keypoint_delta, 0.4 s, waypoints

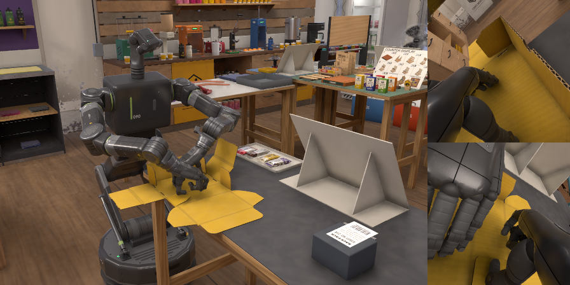R -84 630 1276, 10 99 2, 98 -10 19, 28, tips 16 17 107, 16 77 108, 6 44 74, -10 40 66, -21 39 60. L -107 628 1393, -2 100 -3, 86 3 52, 96, tips 15 10 123, 21 -104 125, 4 -105 125, -12 -105 122, -28 -102 104. Base. Camera 643, -1 32 95, 100 2 0

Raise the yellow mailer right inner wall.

R440433466519502504527491505t500499499i500500500m500500500r500500500l500500500 L499520499495497501513503513t500496501m500501502r500500500l500498499
